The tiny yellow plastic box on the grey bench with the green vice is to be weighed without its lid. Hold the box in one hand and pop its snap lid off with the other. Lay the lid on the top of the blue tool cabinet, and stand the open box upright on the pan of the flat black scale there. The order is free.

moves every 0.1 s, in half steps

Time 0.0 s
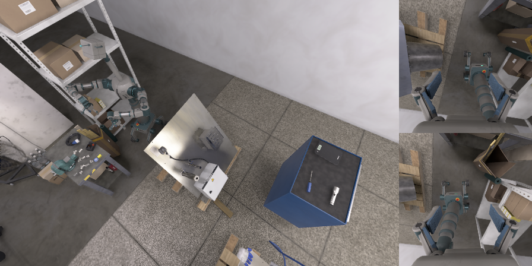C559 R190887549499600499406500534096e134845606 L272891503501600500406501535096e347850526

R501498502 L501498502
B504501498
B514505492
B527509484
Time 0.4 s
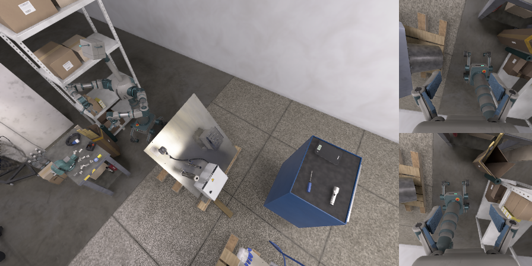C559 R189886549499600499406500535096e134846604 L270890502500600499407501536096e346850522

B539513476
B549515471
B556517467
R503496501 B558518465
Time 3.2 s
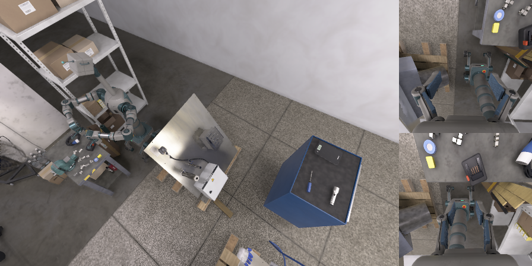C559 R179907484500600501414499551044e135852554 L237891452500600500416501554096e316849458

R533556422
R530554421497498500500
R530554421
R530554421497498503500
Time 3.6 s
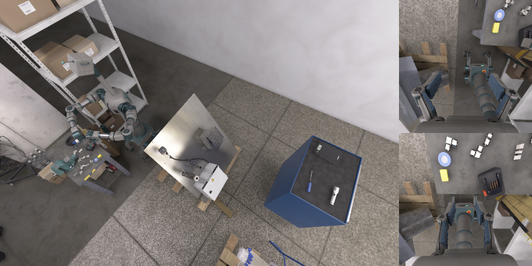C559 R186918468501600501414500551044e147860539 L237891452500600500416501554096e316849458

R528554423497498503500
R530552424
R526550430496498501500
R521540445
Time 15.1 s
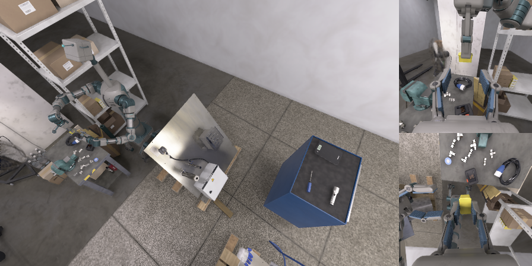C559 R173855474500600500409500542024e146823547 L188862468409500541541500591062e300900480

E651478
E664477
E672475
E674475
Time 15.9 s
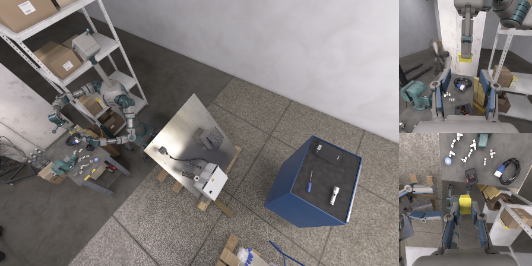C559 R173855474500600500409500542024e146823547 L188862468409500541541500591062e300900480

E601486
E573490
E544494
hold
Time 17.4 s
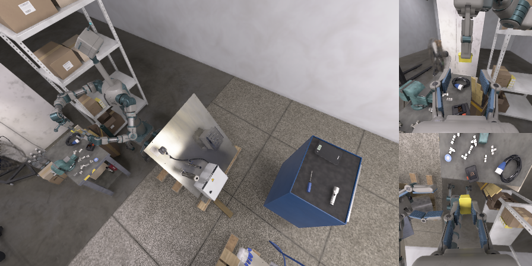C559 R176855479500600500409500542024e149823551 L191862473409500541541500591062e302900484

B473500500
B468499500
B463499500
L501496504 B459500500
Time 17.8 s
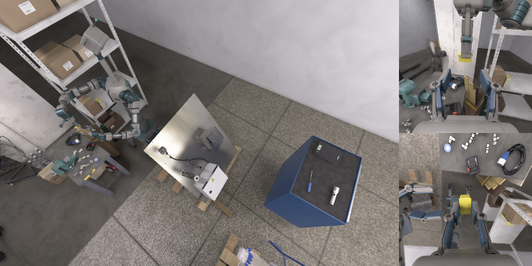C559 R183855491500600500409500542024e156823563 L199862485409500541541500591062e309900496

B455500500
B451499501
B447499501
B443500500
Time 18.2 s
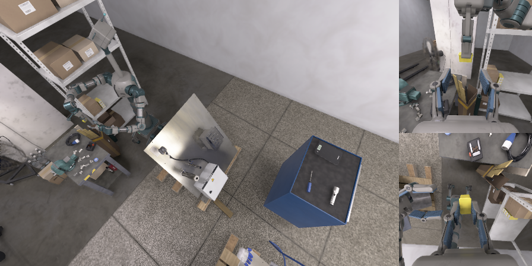C559 R193855507500600500409500542024e167823580 L209862500409500541541500591062e320900513

B440500500
B437499500
B434499500
B432499500
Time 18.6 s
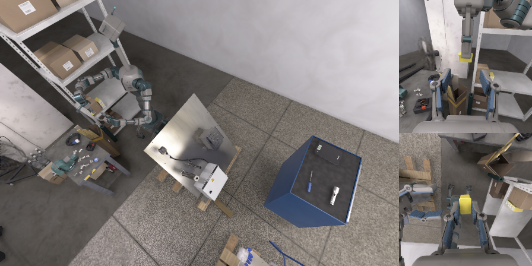C559 R210855533500600500409500542024e181823603 L225862527409500541541500591062e335900536

B430499500
B428499501
B427499501
B426499500
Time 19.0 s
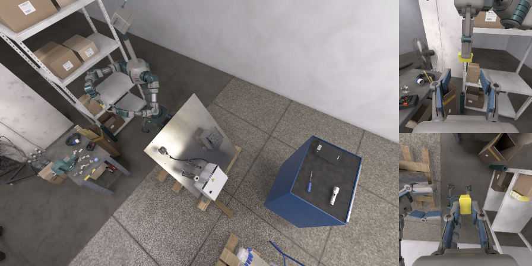C559 R226855560500600500409500541024e197823629 L242862553409500541541500591062e351900563

B425500500
B425500500
B425499500
B426499500
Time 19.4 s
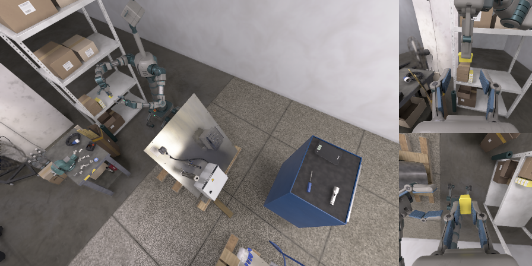C559 R244855588500600500409500541024e215823657 L259862581409500541541500591062e368900591

B426499501
B427499501
B428499500
B430499500
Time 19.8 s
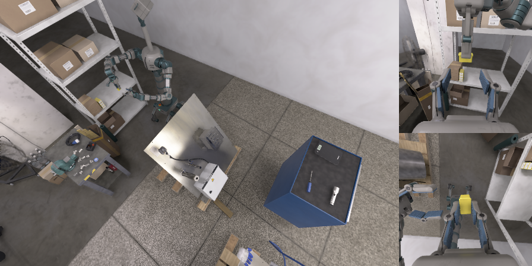C559 R260855615500600500409500541024e231823684 L276862608409500541541500591062e385900618

B433499500
B435500500
B438500500
B441499500
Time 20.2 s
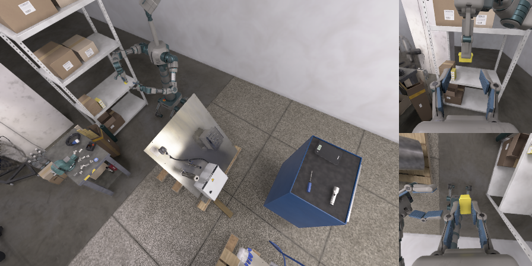C559 R275855638500600500409500541024e246823708 L291862632409500541541500591062e400900642

B444499501
B448499501
B452500500
B456500500
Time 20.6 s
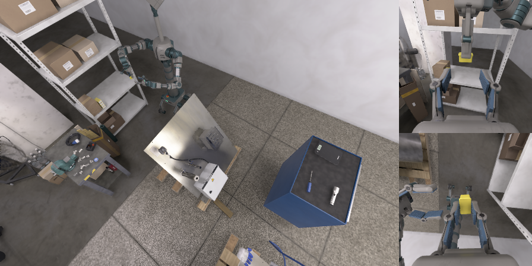C559 R287855657500600500409500541024e258823727 L302862651409500541541500591062e412900662

B460500500
B465499500
B469499500
B473500500
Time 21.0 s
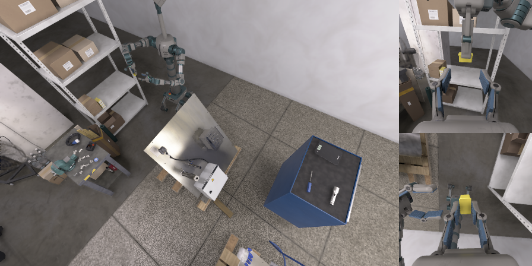C559 R294855669500600500409500541024e267823741 L309862662409500541541500591062e420900675

B479500500
B484500500
B489500500
hold
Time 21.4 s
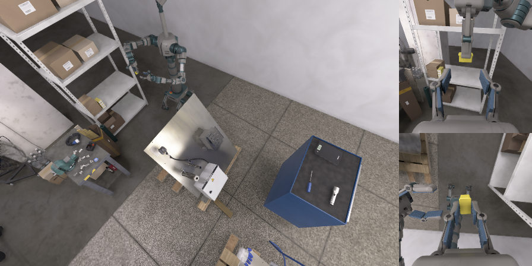C559 R298855675500600500409500541024e271823747 L314862669409500541541500591062e424900681

B497501500
B494505500
B488512500
B481519500
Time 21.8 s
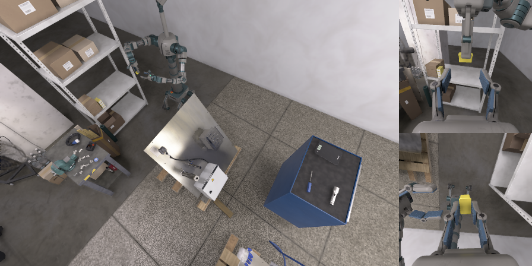C559 R300855677501600500409501541024e274823749 L316862670409501541541500591062e428900683

B474524500
B468530500
B464535500
B459538500
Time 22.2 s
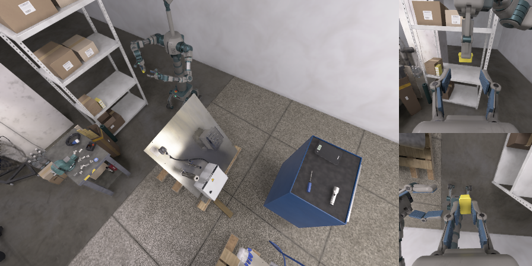C559 R321855681500600500409500541024e292823752 L337862675409500541541500591062e446900687

B455541500
B452544501
B451546501
B449547500
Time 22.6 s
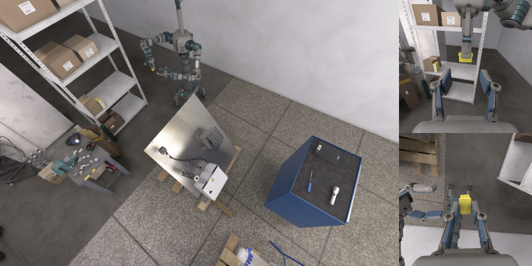C559 R345855688500600500409500541024e318823760 L361862681409500541541500591062e472900694

B449547500
B450547500
B451546500
B453544500
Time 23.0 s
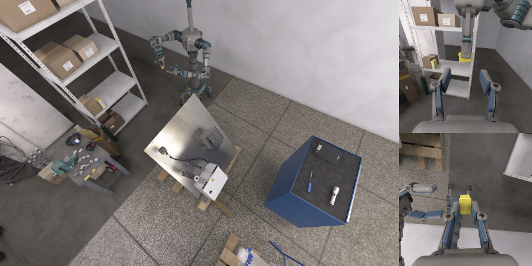C559 R378855696500600500409500541024e347823768 L393862690409500541541500591062e501900702

B457540500
B461537500
B465532501
B471527501
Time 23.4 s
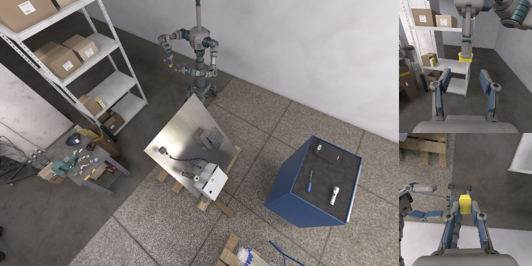C559 R398855701499600500409499541024e370823774 L414862694409500541541500591062e524900708

B477521500
B483516500
B490510500
hold
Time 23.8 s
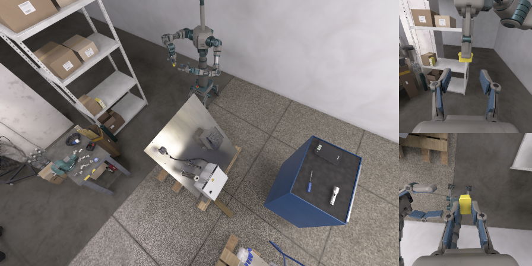C559 R408854704499600500409500541024e380824777 L424862697409500540540500591062e534900711

B500502500
B500505500
B500510500
B500515500
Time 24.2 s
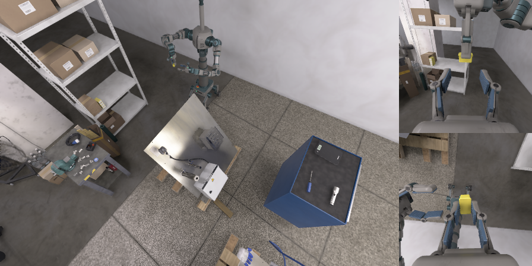C559 R408855703501600500409501541024e382824776 L424862697409501541541500591062e536900710

B500519500
B500523500
B501526500
B501529500
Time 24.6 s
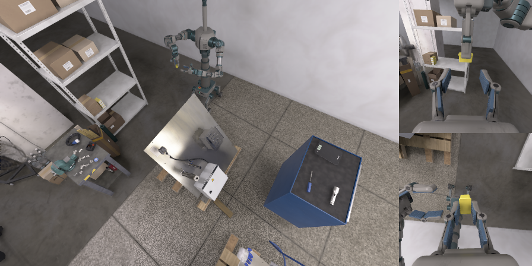C559 R419855697500600500409500541024e391823770 L434862690409500541541500591062e544900705

B501532500
B500536500
B500539501
B501543501
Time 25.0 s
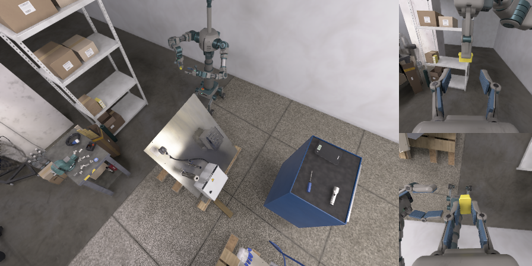C559 R432855689500600500409500541024e403823762 L448862682409500540540500591062e557900697

B501547500
B501550500
B501553501
B501556501
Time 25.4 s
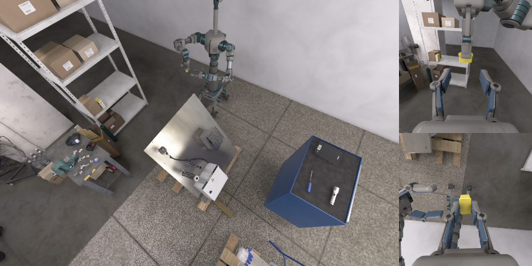C559 R451855676500600500409500541024e421823750 L466862670408500540540500592062e575900685

B500559500
B501561500
B501562501
B501565501
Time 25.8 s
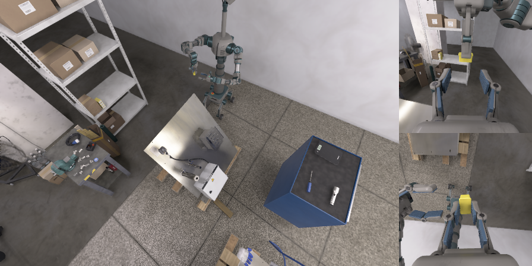C559 R473855662500600500409500540024e443823736 L489862655408500540540500592062e598900671

B501567501
B501569500
B501570500
B501572501
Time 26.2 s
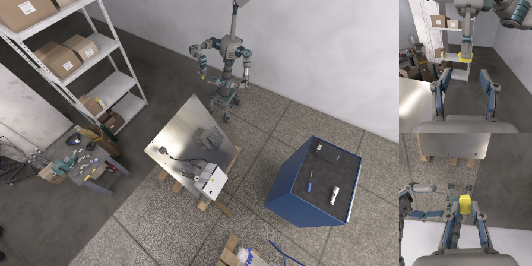C559 R499855645500600500409500540024e468823720 L515862639408500540540500592062e623900655

B501573501
B501574501
B501575501
B501576500
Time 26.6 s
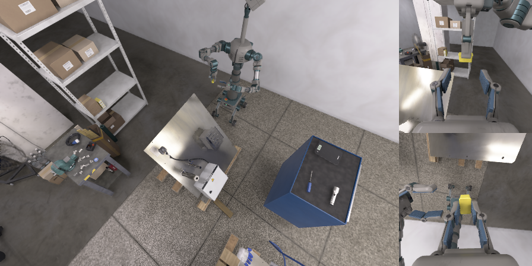C559 R523855630500600500408500540024e495823702 L539862624408500540540500592062e650900638

B501577500
B502577501
B502576501
B501576501
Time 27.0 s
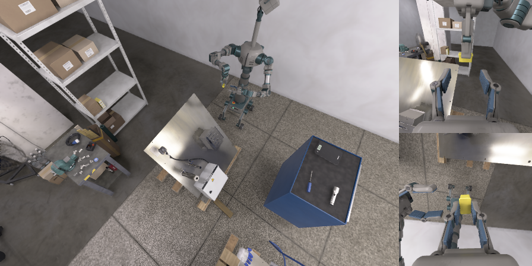C559 R555855610500600500408500540024e523823684 L571862603408500540540500592062e678900620

B501576501
B501575501
B501574500
B501574500
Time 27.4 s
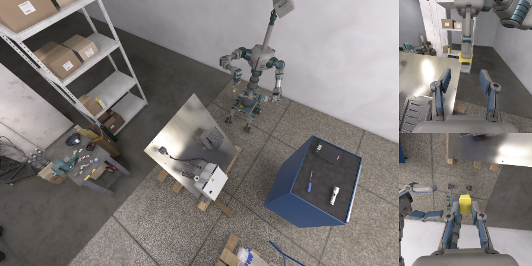C559 R580855594500600500408500540024e551823667 L595862588408500539539500592062e706900603

B501573501
B501571501
B501569501
B501567500
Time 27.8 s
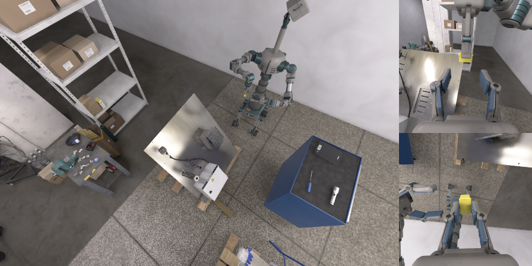C559 R609855575500600500408500540024e578823650 L625862569408500539539500592062e732900586

B501566500
B501563501
B501560501
B501558500
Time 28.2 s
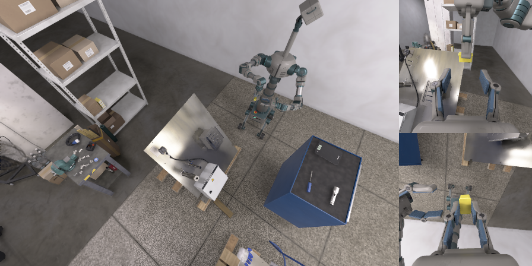C559 R633855561500600500408500539024e601823635 L648862555408500539539500592062e756900572

B501556500
B501553501
B501550501
B501547500
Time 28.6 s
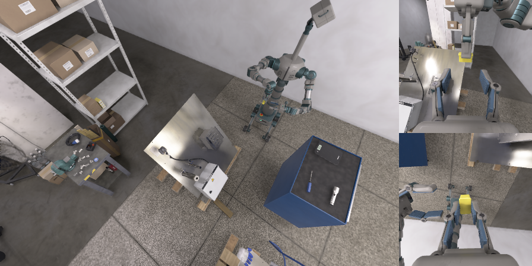C559 R652855549500600500408500539024e621823623 L668862543408500539539500592062e776900560

B500544500
B500540501
B501536501
B501533500
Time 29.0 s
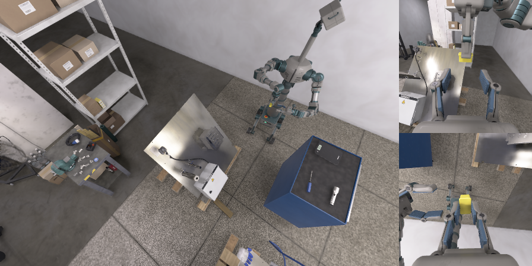C559 R667855540500600500408500539024e636823613 L682862534408500539539500592062e791900550

B500530500
B500526500
B501522500
B501518500
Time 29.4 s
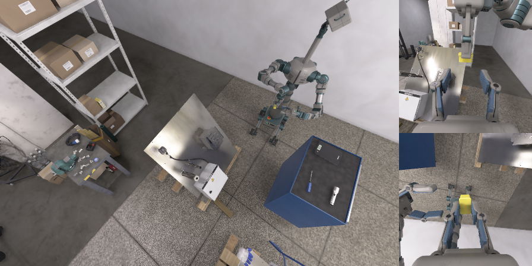C559 R676855534500600500408500539024e645823607 L692862528408500539539500592062e801900544

B500514500
B500510500
B500506500
hold
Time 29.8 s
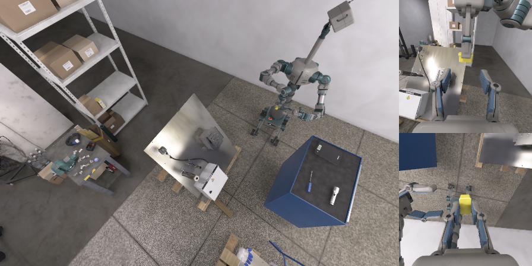C559 R679855532500600500408500539024e649823605 L695862526408500539539500592062e805900542

hold
hold
hold
hold
